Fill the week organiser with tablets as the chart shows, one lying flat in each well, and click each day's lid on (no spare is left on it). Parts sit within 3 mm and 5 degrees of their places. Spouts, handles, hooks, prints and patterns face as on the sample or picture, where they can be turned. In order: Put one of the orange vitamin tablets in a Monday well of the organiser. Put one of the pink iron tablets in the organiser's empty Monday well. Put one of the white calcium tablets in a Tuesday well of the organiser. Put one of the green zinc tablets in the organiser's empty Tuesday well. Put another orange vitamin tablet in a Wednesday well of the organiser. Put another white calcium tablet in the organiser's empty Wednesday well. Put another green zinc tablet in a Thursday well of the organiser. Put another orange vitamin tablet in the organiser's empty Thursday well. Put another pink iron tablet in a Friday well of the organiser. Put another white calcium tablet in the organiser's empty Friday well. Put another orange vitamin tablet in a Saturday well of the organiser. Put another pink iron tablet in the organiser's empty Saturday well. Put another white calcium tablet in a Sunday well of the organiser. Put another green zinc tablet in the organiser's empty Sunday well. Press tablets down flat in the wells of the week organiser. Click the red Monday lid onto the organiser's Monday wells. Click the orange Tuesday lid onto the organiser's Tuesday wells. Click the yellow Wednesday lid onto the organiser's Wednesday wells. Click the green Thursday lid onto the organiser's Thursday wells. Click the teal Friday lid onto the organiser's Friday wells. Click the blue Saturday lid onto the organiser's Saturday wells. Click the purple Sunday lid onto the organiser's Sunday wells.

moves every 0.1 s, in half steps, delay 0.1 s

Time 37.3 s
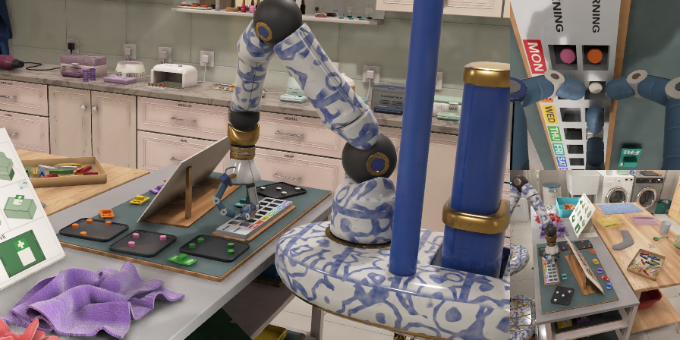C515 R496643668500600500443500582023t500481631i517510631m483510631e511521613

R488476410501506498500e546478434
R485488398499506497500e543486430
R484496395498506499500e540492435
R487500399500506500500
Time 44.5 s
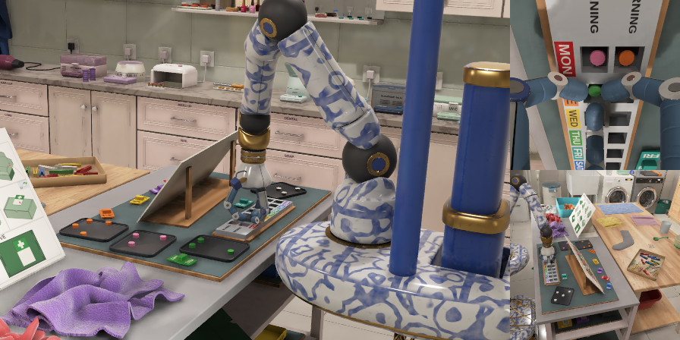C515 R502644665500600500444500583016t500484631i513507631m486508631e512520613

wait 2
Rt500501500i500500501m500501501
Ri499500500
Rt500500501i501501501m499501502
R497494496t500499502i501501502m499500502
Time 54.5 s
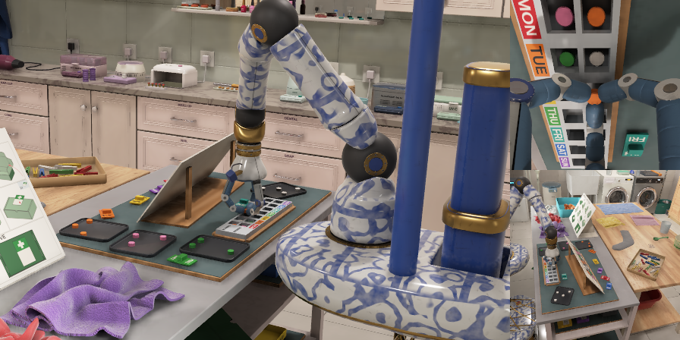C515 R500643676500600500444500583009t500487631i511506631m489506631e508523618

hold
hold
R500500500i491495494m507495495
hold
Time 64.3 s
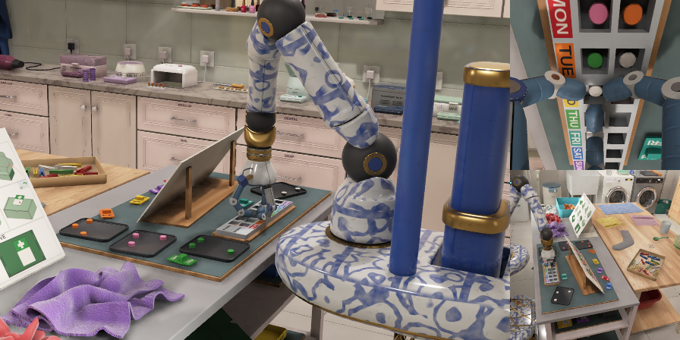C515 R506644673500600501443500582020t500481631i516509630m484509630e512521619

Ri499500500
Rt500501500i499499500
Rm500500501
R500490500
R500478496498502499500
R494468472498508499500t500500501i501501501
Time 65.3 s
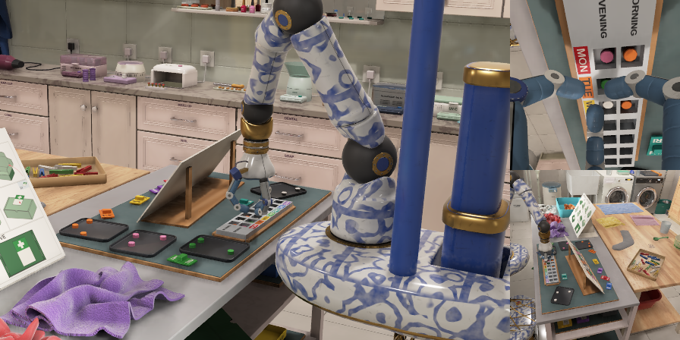C515 R503637659501600500453501588022t500481632i517509632m483510632e519516608

R482498396498522495500
R482500396497522496500e531504426
R481500398499520497500e531510426
R482502400499520497500e531512431
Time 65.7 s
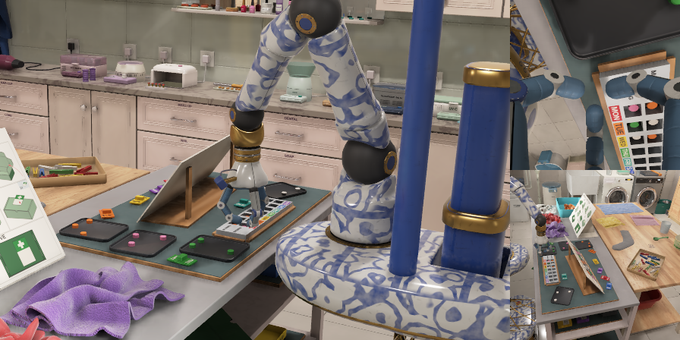C515 R499637637504600499468502595023t500481632i517510632m483510632e526516591

R484506404499520497500e528516438
R487520426499516497500e508520454
R491534452496512498500e484522474
R495538479496508498500e471518492
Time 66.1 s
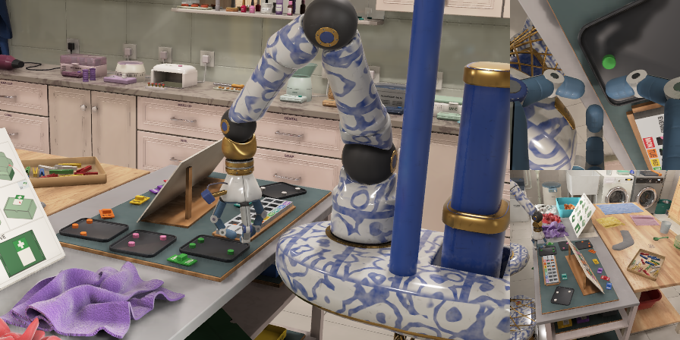C515 R496640619506600499481502598023t500481632i517510632m483510632e531519577

R498530495
R499516497
R500506500
hold
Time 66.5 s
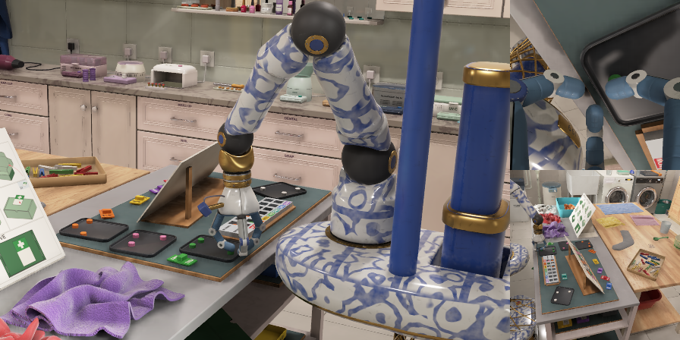C515 R496645617506600498484503599023t500481632i517510632m483510632e526523576

hold
hold
R496500503i501500502
R492500507500500500500
R491502509i502501502
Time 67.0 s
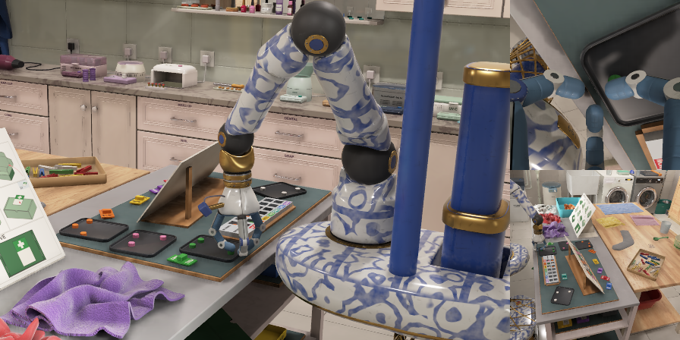C515 R495645618506600498483503599023t500481632i516510632m483510632e526523576

R492500507
R495496504
R494490503502500501500i503502502
R480492508503500506500
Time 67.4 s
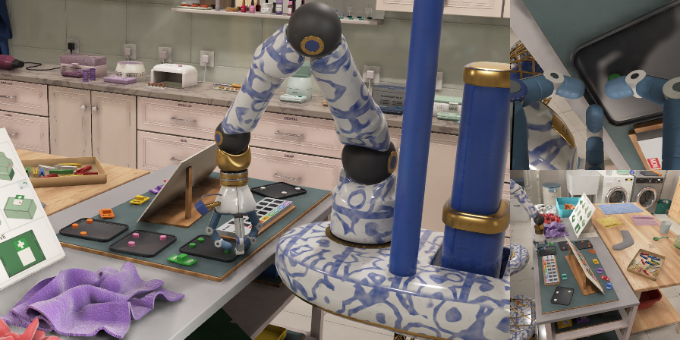C515 R494645619506600498483503599023t500480633i517510633m483510632e525523577

R469496511503500511500i500500499
R477506510502500510500
R491514504i499499499
R500518500
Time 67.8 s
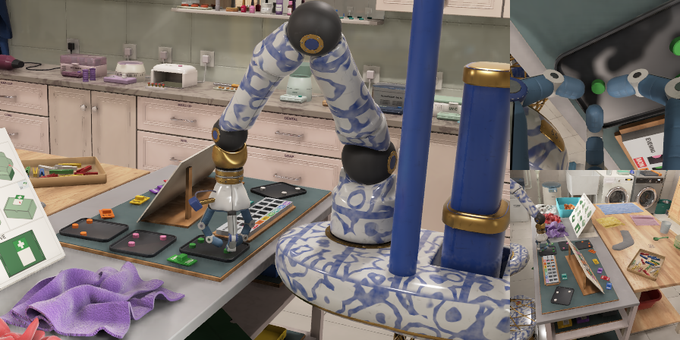C515 R489644621500600500483501599024t500480633i518510633m483510632e524523578

R501518498
R500512500
hold
Rm500501501
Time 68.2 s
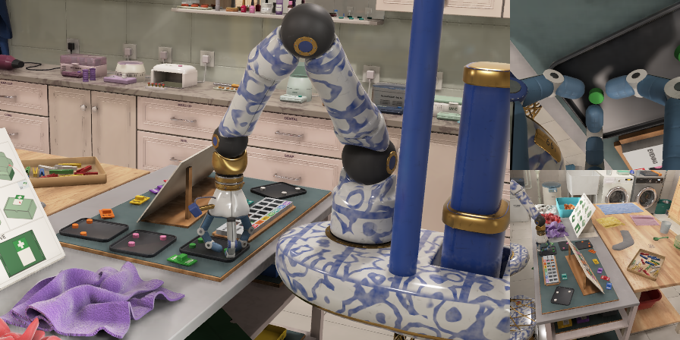C515 R489647621500600500483500599023t500480632i517509632m483509632e522524578

Ri500501501
Rt500502500i498500501m502500501
Rt500504500i496499501m504498501
Ri496498501
Rt500504501i496498501m504498501
Rt500504501i496498501m504498501
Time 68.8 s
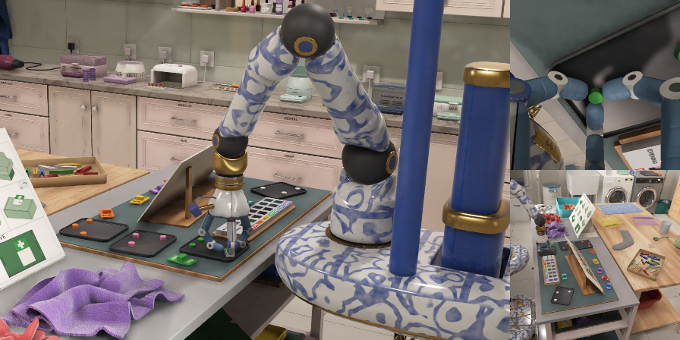C515 R489647621500600500483500599015t500484632i514508632m487508632e522524578

Ri496498501m504498501
Rt500500499i499499499m501499499
Rt500503497i495497496m505497496
Rt500506495i492495493m509495493
Ri491495493m509495493
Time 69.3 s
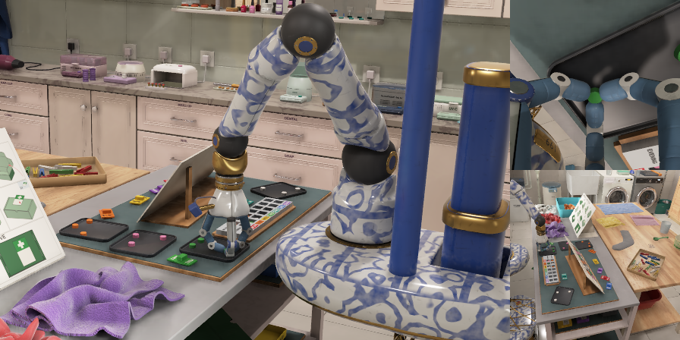C515 R489647621500600500483500599011t500486632i512507632m489506632e522524578

R500498500i491495494m509495494
R502482501
R503462508500498500500t500506497i492495495
R510452537500490500500e524478515
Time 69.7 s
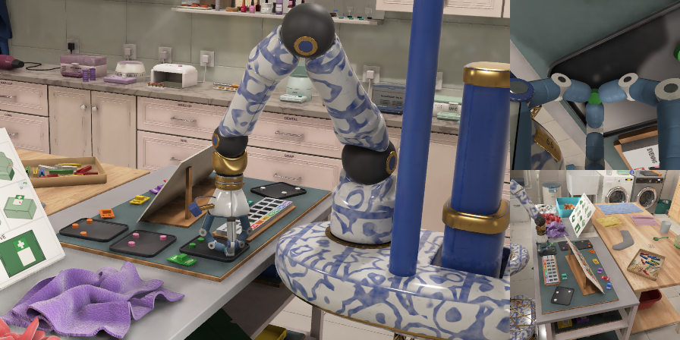C515 R489646621500600500483500599009t500487631i511506631m490506631e523523578

R515454571500484500500e510476537
R520470596500480500500e490480558
R524486609500480500500e472488571
R527496613503478499500e463494576
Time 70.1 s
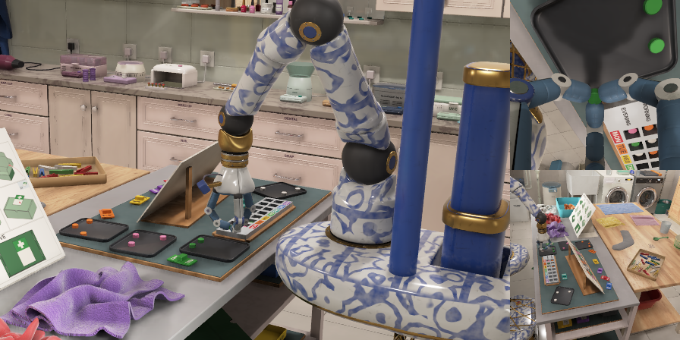C515 R492637634499600499473501596009t500487631i511506631m490506631e525518586

R526498615503478499500e462500577
R524500614502480501500e461506579
R524502614502480501500e463512580
R526504610502480501500e465516581
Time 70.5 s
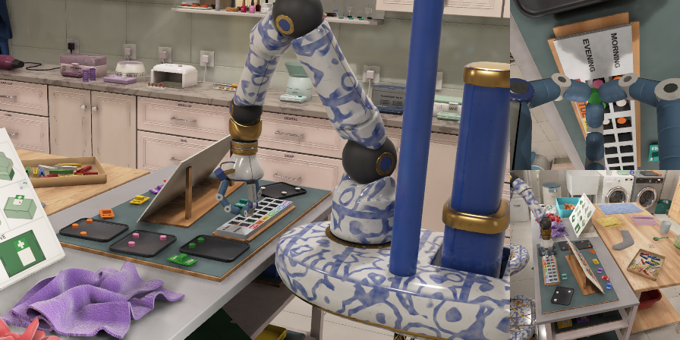C515 R497637658500600500459500591009t500487631i511506631m490506631e518518603

R525510605502480501500e466520579
R519522584502484501500
R514532559502486501500
R507534531
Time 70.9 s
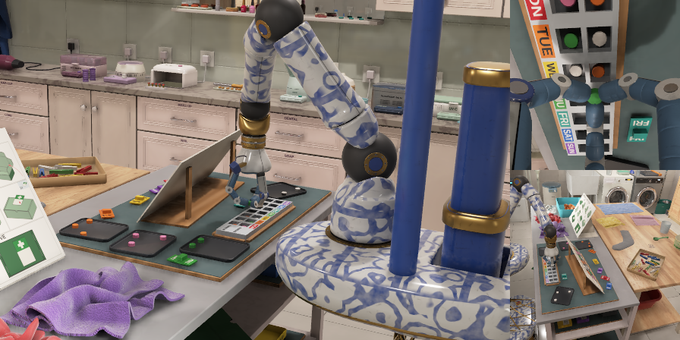C515 R502638678500600500448500585009t500487631i511506631m490506631e510522620

R502528510
R500516500500500500500
Rm507495496
hold
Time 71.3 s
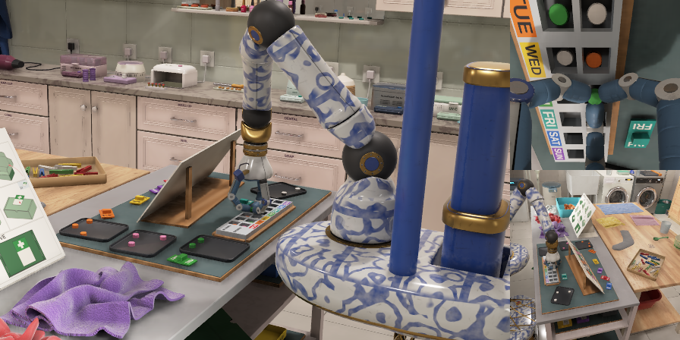C515 R504644684500600500443500582009t500487631i511506631m490506630e507525626

hold
R500500500
hold
hold
hold
